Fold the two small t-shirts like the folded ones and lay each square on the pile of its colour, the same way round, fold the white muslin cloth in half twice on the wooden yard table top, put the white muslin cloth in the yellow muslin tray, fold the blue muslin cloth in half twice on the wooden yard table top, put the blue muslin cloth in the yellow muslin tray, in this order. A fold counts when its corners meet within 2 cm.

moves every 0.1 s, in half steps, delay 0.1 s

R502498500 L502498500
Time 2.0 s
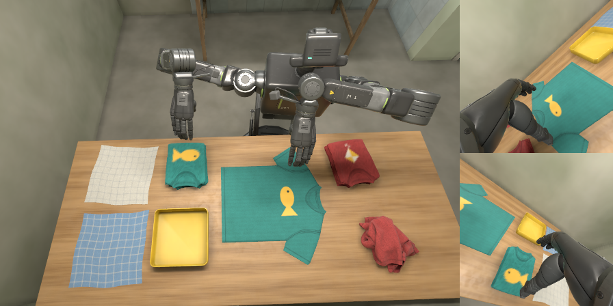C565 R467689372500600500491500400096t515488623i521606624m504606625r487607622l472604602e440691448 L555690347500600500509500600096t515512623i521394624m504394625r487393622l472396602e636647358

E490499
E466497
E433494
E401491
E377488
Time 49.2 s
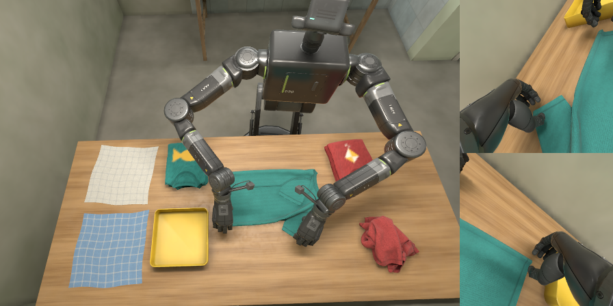C565 R499754297500600499503499400025t515529623i521568625m504570625r488570622l473572610e454696387 L570753286499600499552501585025t516472623i521432625m504430625r487430622l473427610e651688346

R503528503 L500530502
R502520502 L500522502
R502518502 L502518502
R502514502 L502514502
R502510502 L501512504
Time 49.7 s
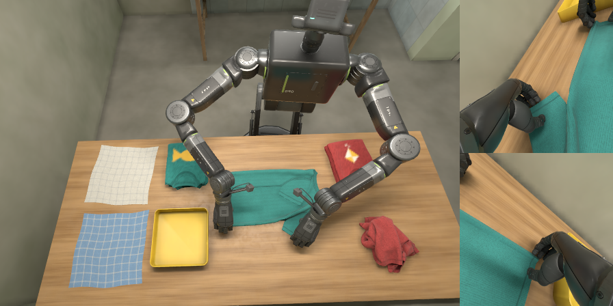C565 R500761297500600498503498400030t515524624i521569626m504569626r488570622l473572610e455699387 L570761285499600499555502584029t515475624i521431625m504431626r487430622l473427610e649693346

R500504502 L500506502
R500502502 L502504502
Lt501501500
hold
hold
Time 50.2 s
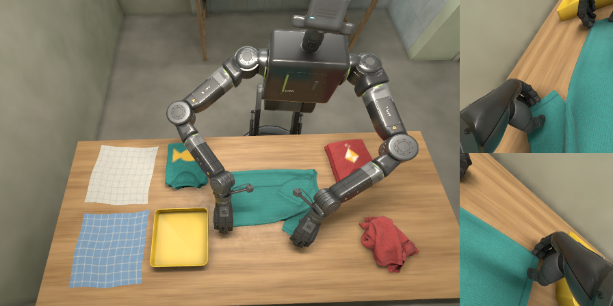C565 R500763297500600498503498400030t515524624i521569626m504569626r488570622l473572610e455699387 L570763285499600498555502584029t515476624i521431625m504431625r487430622l473427610e649694346

Rt500501500i500498499m500499499r500496500l500495500 Lt501500500r500504500l500504500
Rt501510498i500493499m500496499r500493500l500492500 Lt501488497i500505499m500503499r500506500l500506500
Rt502520495i499489497m500494498 Lt503475493i500512497m500507498
R500502502t503528491i499486496m500492498 Lt504467487i500516495m500509497
Rt503526489i499486495m500492497r500497500l500497500 Lt503476490i499513496m500508498r500502500l500503500
Rt502517492i500489496m500493498r500497500l500497500 Li499510497m500506499r500503500l500504500
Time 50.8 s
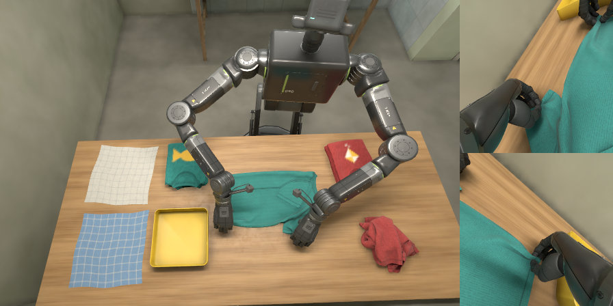C565 R500763297500600498503498400002t517543620i520558623m504562623r488563622l473564610e456700387 L569764285499600499555502584000t517451617i521441622m504439623r487436622l473433610e649694346

Rt501512495i500490497r500496500l500497500 Lt501492497i499509497r500504500l500505500
Rt500509497i500491498m500498501r500497500l500497500 Lt501495499i500509498m500504500r500504500l500504500
R502498502t501511495i499489497m501497500r500497500l500497500 Lt501493498i500510498m500504500r500504500l500504500
Rt500511496r500497500l500497500 Lt501494498i500509498m500504499r500504500
Rt501514494i500487496m500496499r500497500l500497500 Lt501490496i500511497m500506499r500504500l500503500
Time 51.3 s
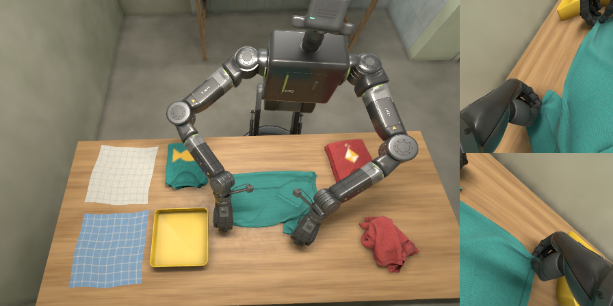C565 R500763297500600498503498400000t517544620i520558624m504557623r488558622l472560610e455700387 L569763285499600499555502584000t516451618i521443624m504442624r487442622l473440610e649694346

Ri500488496 Lt501492497i500510497l500503500
Rt502519490i499484494m500494498r500498500l500498500 Lt502489495i499512495m501506498r500502500l500503500
Rt502520490i499484494r500498500 Lt502490496i499511496r500502500l500503500
Rt502521489i499483493m501494498l500498500 Lt502489495i499512495m501505498r500502500
Rt502522489i500482493
Rt502523489i499482493m500494498r500499500 Lt503485492i498515494m500507498r500502500l500501500
Lt503484491i498516493m500508497r500501500
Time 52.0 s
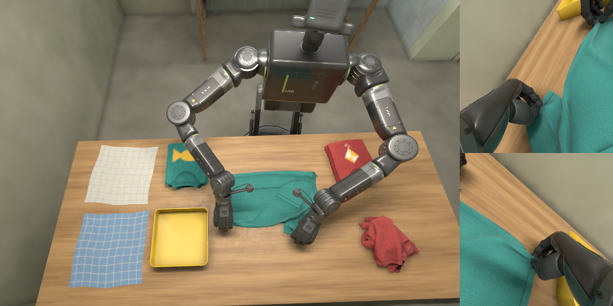C565 R500763297500600498503498400000t517544621i521558625m505555623r488554622l472555610e455700387 L570763285499600499555502584000t516449618i522444625m504445624r487447622l472445610e649694346

Rt502523488i498481492m500493497r500498500l500498500 Lt503484491
Rt502524487i499480492r500498500 Lt504483491i499517493r500501500l500501499
Rr500498500
Rt502524487 Lm501507497l500501500
Rm500493497r500499500l500499500 Li500518492r500501500
Lt504483490m501508497
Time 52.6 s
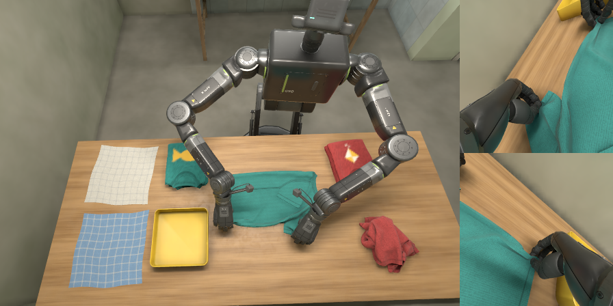C565 R500763297500600498503498400000t518546621i525557625m504553623r488551622l472553610e455700387 L570763286499600499555502584000t515448619i520443625m504446624r487449622l472447609e649694346

Ll500501500
Ri494481492r500499500
Lt503483490r500501500
Ri497479491 Li496517493
hold
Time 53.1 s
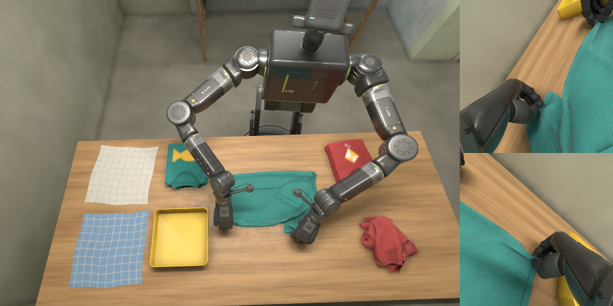C565 R500763297500600498503498400000t516546621i517559626m503552623r488550622l472552610e455700387 L570763285499600499555502584000t516447618i524445625m505449624r487450622l472448609e649694346

Rt503524487
L502502502i500519492
R500500502 L502500502l500501500
R501496504 L503496505500498500500m500506497
R500492508 L502490510500496500500
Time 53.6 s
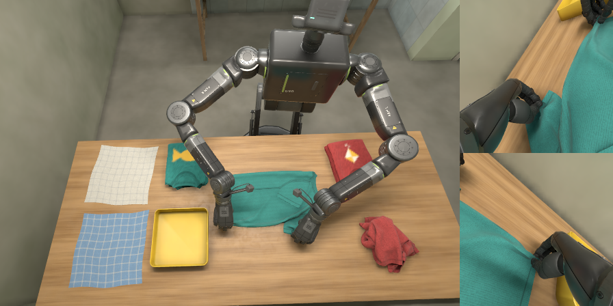C565 R500763297500600498503498400000t516546621i516559626m503552623r488550622l472552610e455700387 L570763286499600499555502584000t516447619i522444625m505449623r487450622l472448609e649694346

R500486510 L503482512498494500500
R501480512498500500500l501499500 L503472514498492502500
R501476514496500501500 L504468516498490502500
R500476516 L504466518498490500500t503482490i497518492
R500474516498500498500 L504466520498488500500
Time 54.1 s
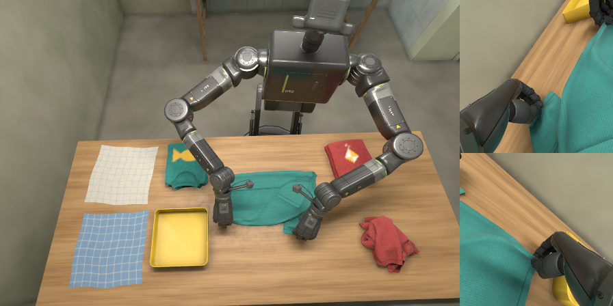C565 R499759300500600497503497400000t516546621i516559626m503552623r488550622l473551610e453698389 L570758289498600497548503587000t516447618i523444625m504450623r487450622l472449609e652692347

R501476514 L504468518498488500500e508482500
R501478512498500500500 L505472515498490500500i499520491r500501500e508482500
R502482510 L505478513498492500500
R500488508 L504484509
R501492506 L501490506500498500500t503488493i504518493m500504498r500498500l500498500
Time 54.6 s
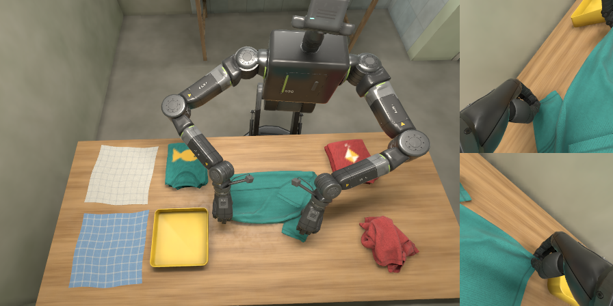C565 R499754303500600495503495400000t516546621i516559626m503552623r488550622l473551610e451696392 L571751292498600495540505591000t515447619i516442626m504450623r487451622l472449609e654688347

R501494504 L501494504t502496497i504513496m500502500
Lt501504501i503508498m500499501
Lt500512503i501503500m500497501
Li500502500m500497501
hold
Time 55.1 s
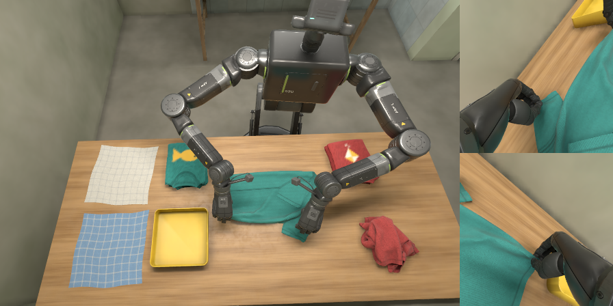C565 R499754303500600495503495400000t516546621i516559626m503552623r488550622l473551610e451696393 L571750293498600495540505592000t515453620i521444626m504449624r487449622l472447609e654688347

hold
L501498504t500508502i500502501m500501501
Lt500504502i500503500m500502501
hold
Li500503500
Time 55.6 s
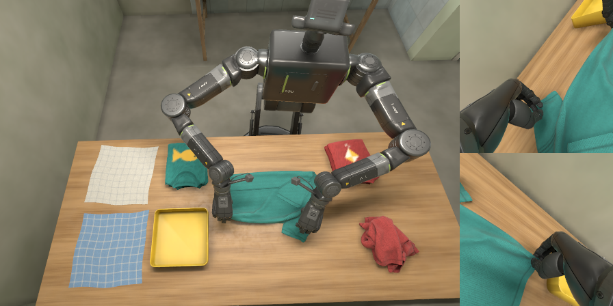C565 R499754303500600495503495400000t516546621i516559626m503552623r488550622l473551610e451696393 L571750293498600495540505592001t515463623i521447626m504449626r487449622l472447609e654688347

Lt500498501
Lt500500501i500496500m500495500r500495500l500495500
L502498500i500495500
L503500497500502500500t500499500i500493501m500497500r500497500l500497500
L503502497t500501500i500492501m500497500r500496500l500497500
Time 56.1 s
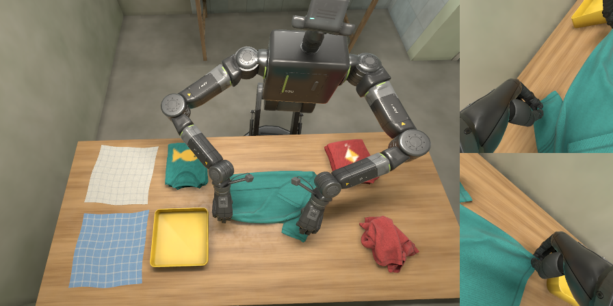C565 R499754303500600495503495400000t516546621i516559626m503552623r488550622l473551610e451696393 L571750293498600495540505591001t515463625i521449626m504445626r487445622l472443609e654688347

L503502497502504500500t500499500i500496500m500499500r500499500l501499500
L503502497t500504500i500493500m500495500r500495500l501495500
L505502495500504500500t500499500i501497500m500500499r500501500l500501500
L505506495500506500500t500505500i501491500m500495500r500495500l500496500
L507506494502506500500t500501500i500498499m501500500r501500500l500500499
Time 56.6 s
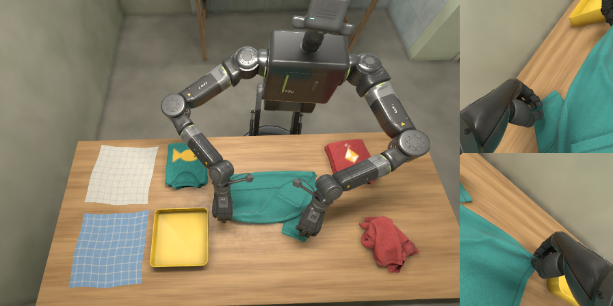C565 R499754303500600495503495400000t516546621i516559626m503552623r488550622l473551610e451696393 L571751291498600496543504590006t515464625i521443626m504442625r487442622l472440609e654688347

L505506493502506500500t500506500i500494499m500494500r500494500l500494500
L505508493502506500500t500501500i500500499m500499500r500499500l500499500
L505510495500506500500t500506500i500494500m500494500r500494500l500494500
L505510495500506500500t500502500i500498500m500499500r500499500l500498500
L505510495t500507500i500493500m500494500r500494500l500493500
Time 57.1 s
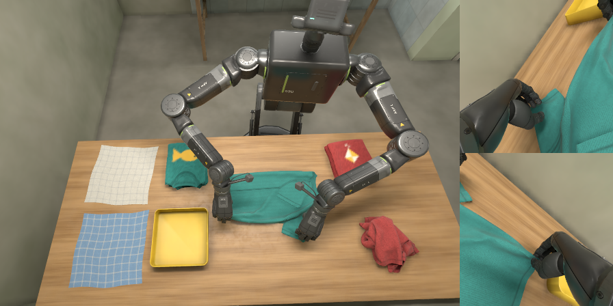C565 R499754303500600495503495400000t516546621i516559626m503552623r488550622l473551610e451696393 L572754289499600498548502587018t515470625i521437625m504436625r488436622l472434609e654689347

L503512497502504500500t500501500i500499500m500499500r500499500l500499500
L504514499t500506500i500494500m500494500r500494500l500494500
L502514500t500501500i500499500m500499500r500499500l500499500
L502512500t500507500i500494500m500494500r500494500l500494500
L500510502t500501500i500499500m500499500r500499500l500499500
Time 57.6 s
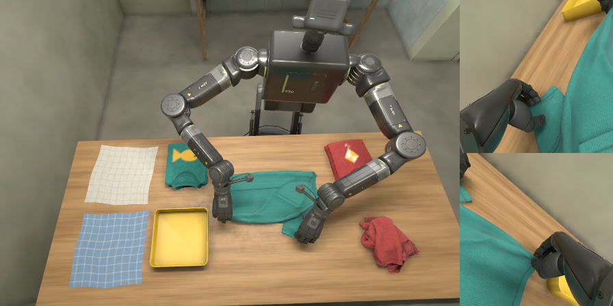C565 R499754303500600495503495400000t516546621i516559626m503552623r488550622l473551610e451696393 L573758288499600499551501586028t514475625i521431625m504431625r488431622l472429609e653691347

L500510502t501505500i500495500m500495500r500495500l500495500
L502510502t501501500i500499500m500499500r500499500l500499500
L502510502t500503500i500497500m500497500r500497500l500497500
L502510502t500502500
L502508502
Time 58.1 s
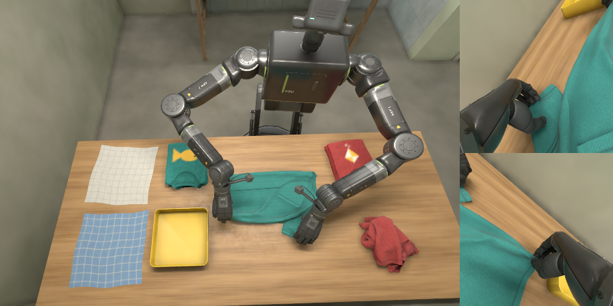C565 R499754303500600495503495400000t516546621i516559626m503552623r488550622l473551610e451696393 L573762288499600499551501586037t515479625i521427626m504427625r488426622l472424609e653693347

L502504502
L500504502
L500504502
Le498496498
hold
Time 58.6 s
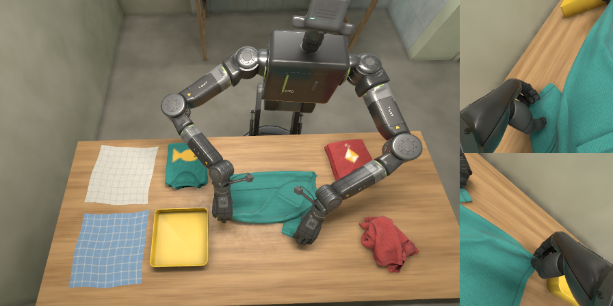C565 R499754303500600495503495400000t516546621i516559626m503552623r488550622l473551610e451696393 L573763288499600499550501586039t515480624i521426626m504426625r488426622l472423609e652694347

hold
hold
Lt501496500i500502500m500501500r500505500l500505500
Lt501486498i500507499m500504499r500506500l500506500
Lt502476494i499512497m500506498
Lt502476493i499513497m500507498r500504500l500504500
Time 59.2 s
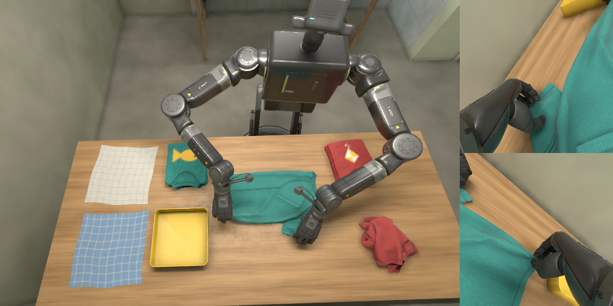C565 R499754303500600495503495400000t516546621i516559626m503552623r488550622l473551610e451696392 L573763288499600499551501586028t515473624i521430625m504429625r488430622l472428609e652693347

Lt502479492i500513497m500508498r500504500l500504500
Lt501490497i500508499r500505500l500505500
Lt501490496i500509498m500506499r500505500l501505500
Lt501492497m500505500r500505500l501504500
Lt501488494i500511496m500506499l500504500
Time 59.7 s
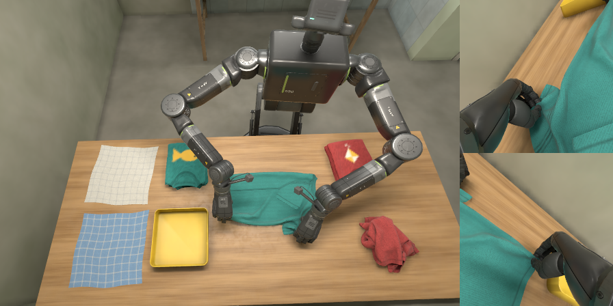C565 R499754303500600495503495400000t516546621i516559626m503552623r488550622l473551610e451696393 L573763288499600499551501586000t517454619i521440624m504438623r488437622l472435609e652693347

Lt501488495m500505499r500503500l500503500
Lt502484493i499514495m500506499r500503500l500503500
hold
Lt502483491i499516494m501506498r500503500l500503500
Lt502482491i499517494m501507498
hold
L502500502i499518494r500501500l500501500
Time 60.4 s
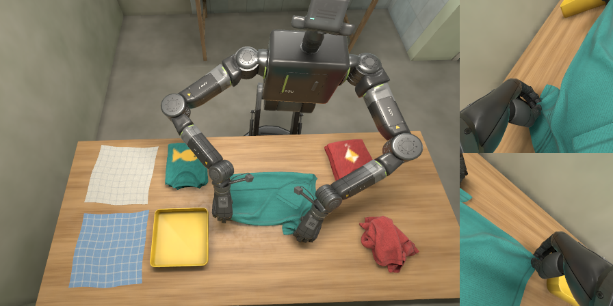C565 R499754303500600495503495400000t516546621i516559626m503552623r488550622l473551610e451696393 L573763288499600499551501586000t517453619i521440625m504442624r488443622l472441609e652693347

Lt502480490i500519493m500507497r500502500l500502500
Lm500508497
Lt502479489r500502500l500502500
Li498520492l500502500
Lt502479489m500506497r500502500
hold
Lm501506498l500501500
hold
Li496521492
Lt501478488m500506497r500501500
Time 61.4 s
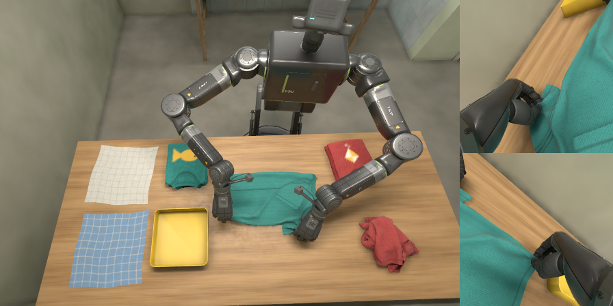C565 R499754303500600495503495400000t516546621i516559626m503552623r488550622l473551610e451696392 L573763288499600499550502586000t518452620i524440626m504446624r488447622l472446609e652693347

Lt502478488
Li499522491m500507497l500501500
hold
hold
Lt504477488
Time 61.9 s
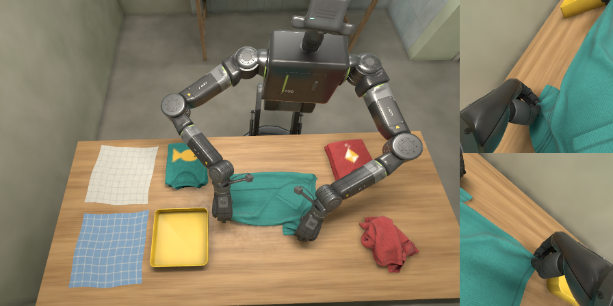C565 R499754303500600495503495400000t516546621i516559626m503552623r488550622l473551610e451696393 L572763288499600499551502586000t515452620i517440626m503446624r488448622l472447609e652693347

Lr500501500
L505500503
L503496505500498500500i503523491l500501500
L503488505498494500500t504477487
L502478510498490500500i501524490m501507497
L503470512498488502500t501477487r500501500
L501466514497488503500i494522491m501506497
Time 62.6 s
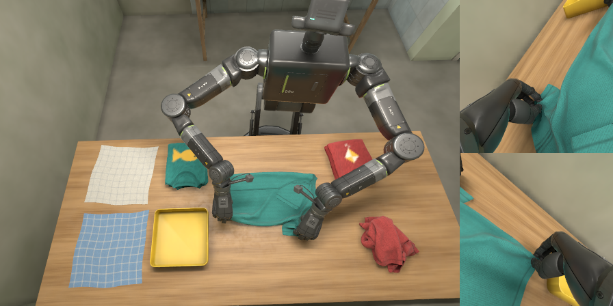C565 R499754303500600495503495400000t516546621i516559626m503552623r488550622l473551610e451696393 L573761289499600498547502588000t518451621i526441626m504448623r488449622l472448609e653693347

L502464516496486501500m501506497l501501500
L501466514498488500500
L503470512498490500500i490515493m501506497r500501500
L502480510498492500500
L502486508500494500500i492517492
